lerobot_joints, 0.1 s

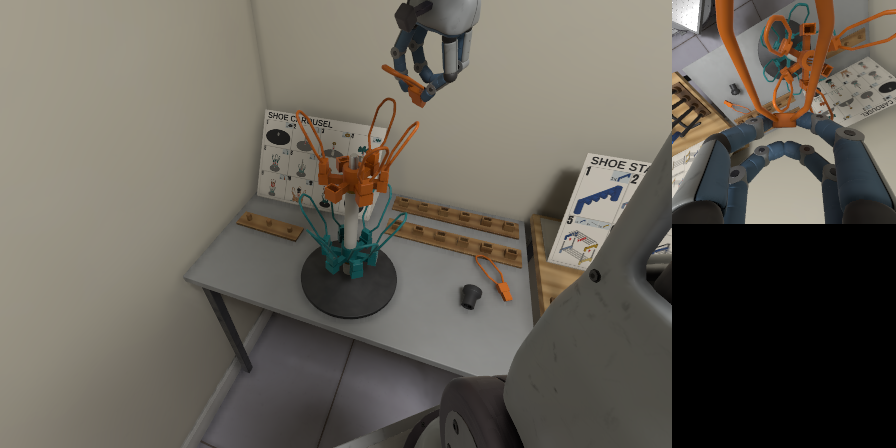R joints 16 1 106 -2 59 -41, 700 -140 506, 22 -9 -97, 88 45 15, 20, tips 18 -17 146, 18 19 146, -18 5 142, -18 -5 142. Torso joints 483. Base. Head -19 44. Camera 251 163 698, 68 -23 -69, -32 -95 0
{"j1.pos": 16.2, "j2.pos": 1.2, "j3.pos": 106.4, "j4.pos": -2.0, "j5.pos": 58.9, "j6.pos": -41.3, "grip.pos": 15, "thumb_x.pos": 17.8, "thumb_y.pos": -16.8, "thumb_z.pos": 146.0, "index_x.pos": 18.4, "index_y.pos": 18.8, "index_z.pos": 146.4, "middle_x.pos": -18.4, "middle_y.pos": 5.3, "middle_z.pos": 141.6, "ring_x.pos": -18.4, "ring_y.pos": -5.1, "ring_z.pos": 141.6, "t1.pos": 483.0, "forward.pos": 0.0, "left.pos": 0.0, "turn_left.pos": 0.0, "pan.pos": -18.9, "tilt.pos": 44.0}

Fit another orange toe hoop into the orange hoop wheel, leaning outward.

{"j1.pos": 13.5, "j2.pos": 5.3, "j3.pos": 102.8, "j4.pos": 5.3, "j5.pos": 65.1, "j6.pos": -43.3, "grip.pos": 4, "thumb_x.pos": 18.0, "thumb_y.pos": 5.5, "thumb_z.pos": 135.5, "index_x.pos": 18.4, "index_y.pos": -13.8, "index_z.pos": 130.5, "middle_x.pos": -18.4, "middle_y.pos": -13.0, "middle_z.pos": 131.5, "ring_x.pos": -18.4, "ring_y.pos": 13.1, "ring_z.pos": 131.5, "t1.pos": 482.9, "forward.pos": -0.1, "left.pos": -0.1, "turn_left.pos": 0.0, "pan.pos": -18.9, "tilt.pos": 44.0}
